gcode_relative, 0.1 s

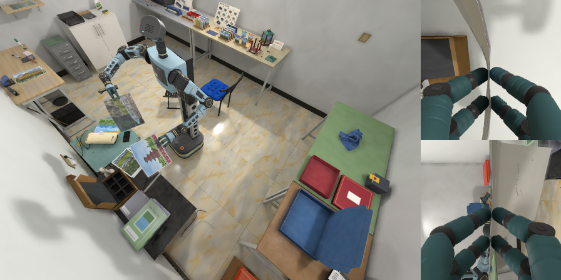R 468 -132 327, 11 97 -24, -2 -24 -97, 0, tips 18 -7 132, 19 9 133, -19 7 133, -19 -9 132. L 427 369 217, 100 0 -3, 3 0 100, 0, tips 19 6 133, 19 -9 132, -19 -10 132, -19 5 132. Base. Camera 528 1008 1224, -37 -36 -86, -75 66 4

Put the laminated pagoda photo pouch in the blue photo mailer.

T1 G91 G1 X-0.1 Y0.6 Z0.1
T2 G91 G1 X-0.1 Y0.5 Z-0.2
M100 (base) 1.2 2.3 0.2
